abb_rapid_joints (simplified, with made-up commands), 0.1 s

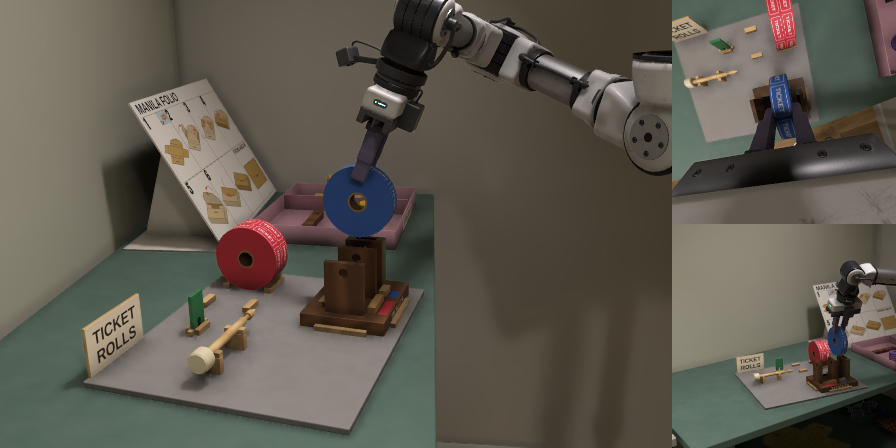R joints 42 103 -68 126 -88 97 83, 641 149 214, 36 2 -93, 5 -100 0, 23. Torso joints 577. Camera 332 1039 429, 35 -89 -30, -93 -36 -2
MoveAbsJ [42.1,103.2,-68.3,126.4,-87.6,96.6,83.1], v10, fine, tool0;
g_MoveTo 23.5;
Set_torso [577.1];

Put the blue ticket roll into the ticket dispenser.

MoveAbsJ [42.0,102.5,-69.8,127.1,-88.5,96.0,83.6], v60, fine, tool0;
g_MoveTo 19.3;
